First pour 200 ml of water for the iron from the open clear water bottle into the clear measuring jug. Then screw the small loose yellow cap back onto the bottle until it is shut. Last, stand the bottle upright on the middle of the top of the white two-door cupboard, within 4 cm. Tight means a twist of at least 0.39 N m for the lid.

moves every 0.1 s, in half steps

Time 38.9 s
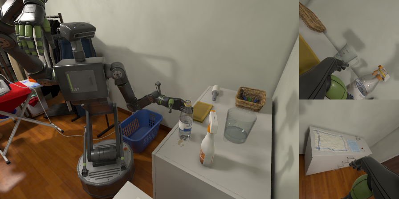C529 R405524388501600500516500401096t515488623i521606624m504606625r487607622l472604602e338515429 L536611417515502401401502485096t515512623i521395624m504394626r488393621l472396602e462656505

Li501499500m501500500r500506501l500501501
Li502499500r500532498l502518507
Li502500500m502500499r501561475l505549500
Lr502555449l507561474
Li501500500r500529454l504540454
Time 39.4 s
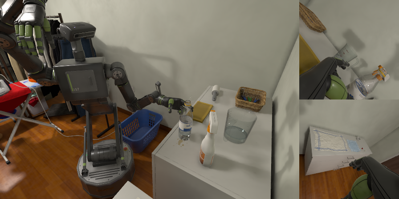C529 R405524388501600500516500401096t515488623i521606624m504606625r487607622l472604602e338515429 L536611417515502401401502485096t515512623i523394624m506394625r488460583l478457589e462656505

Lr501505473l502514463
Lr501499491l500501483
Ll501500497
Ll501500498
Lr500500499l501500498
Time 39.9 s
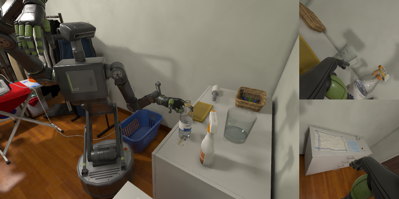C529 R405524388501600500516500401096t515488623i521606624m504606625r487607622l472604602e338515429 L536611417515502401401502485096t515512623i524394624m506394625r490460567l479462562e462656505

hold
hold
Ll500500499
hold
Ll500499499
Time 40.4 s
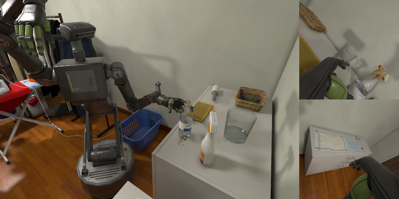C529 R405524388501600500516500401096t515488623i521606624m504606625r487607622l472604602e338515429 L536611417515502401401502485096t515512623i524394624m506394625r490460566l479462560e462656505

hold
hold
hold
hold
hold
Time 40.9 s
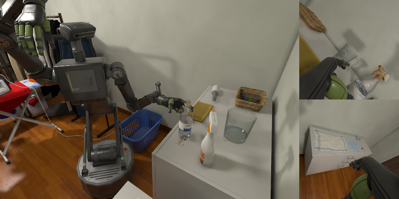C529 R405524388501600500516500401096t515488623i521606624m504606625r487607622l472604602e338515429 L536611417515502401401502485096t515512623i524394624m506394625r490460566l479461560e462656505

hold
hold
hold
hold
hold
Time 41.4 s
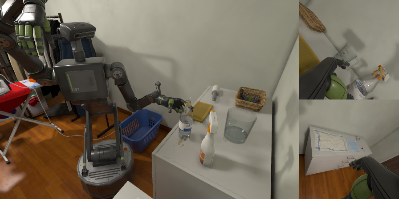C529 R405524388501600500516500401096t515488623i521606624m504606625r487607622l472604602e338515429 L536611417515502401401502485096t515512623i524394624m506394625r490460566l479461560e462656505

hold
hold
hold
hold
hold
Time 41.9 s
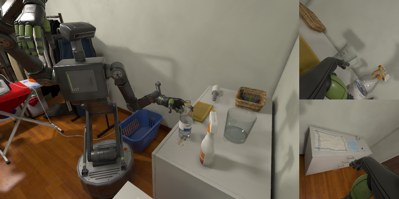C529 R405524388501600500516500401096t515488623i521606624m504606625r487607622l472604602e338515429 L536611417515502401401502485096t515512623i524394624m506394625r490460566l479461560e462656505

hold
hold
hold
hold
L489498495499502502500t500484501i500515501m501513500
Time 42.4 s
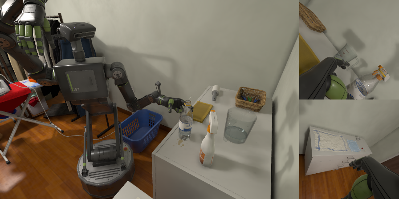C529 R405524388501600500516500401096t515488623i521606624m504606625r487607622l472604602e338515429 L536611417515502401401502485096t515511623i524395625m506395625r490460566l479461560e462656505

L477498488499508502500
L461496480500518500500t500486500i500512500m500513500
L450496474501526498500t499499500i500499500m500503501
L449496472500532500500t500487500i500507500m500508500r500500499l500500499
L450496474500536500500t500495500i500505500m500505500r500499500e555464559
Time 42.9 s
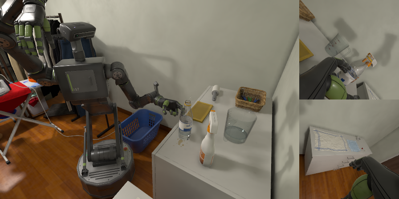C529 R405524388501600500516500401096t515488623i521606624m504606625r487607622l472604602e338515429 L524611410493501400400501507063t515490624i524413626m506412625r490460566l479461559e466654512

L454498476500536500500m500505500r500500501e566452560
L457498475500536500500t500493500i500503500m500505500r500500499e571446552
L457496475503534499500t500501500i500502500m500502500r500501500l500500501e567450535
L455494474508526498500i500501500r500500501e554460515
L454492471517512496500m500499500r500500501
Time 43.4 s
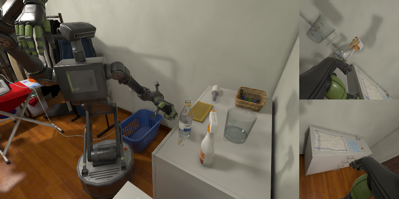C529 R406523388501600500516500401096t515488623i521606624m504606625r487607622l472604602e338515429 L511610403466506406406501535058t515490624i524416625m506416625r490460566l478461560e482642522

L451490469525500494500
L449486468530492493500
L452486467533486492500
L452486467534484491500
L452488467534484491500
